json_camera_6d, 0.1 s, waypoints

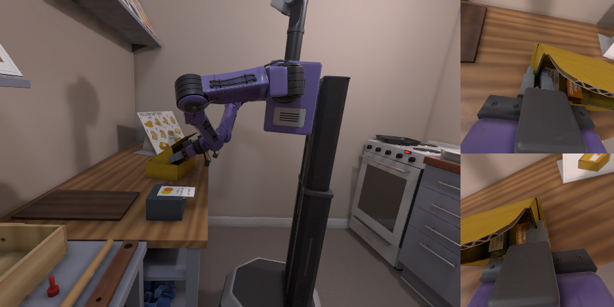R -226 -23 1200, -90 35 25, 21 -15 97, 4. L -261 21 1001, -90 37 24, 14 -27 95, 16. Base. Camera 377, 7 -97 -23
{"right": {"position": [-0.226, -0.023, 1.200], "rotation": [-0.377, -0.924, -0.063, 0.211, -0.151, 0.966], "gripper": 0.004}, "left": {"position": [-0.261, 0.021, 1.001], "rotation": [-0.412, -0.890, -0.196, 0.138, -0.273, 0.952], "gripper": 0.016}, "base": [0.000, 0.000, 0.000]}

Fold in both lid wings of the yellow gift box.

{"right": {"position": [-0.226, -0.024, 1.200], "rotation": [-0.393, -0.918, -0.059, 0.210, -0.152, 0.966], "gripper": 0.016}, "left": {"position": [-0.261, 0.020, 1.001], "rotation": [-0.415, -0.888, -0.196, 0.137, -0.274, 0.952], "gripper": 0.016}, "base": [0.000, 0.000, 0.000]}
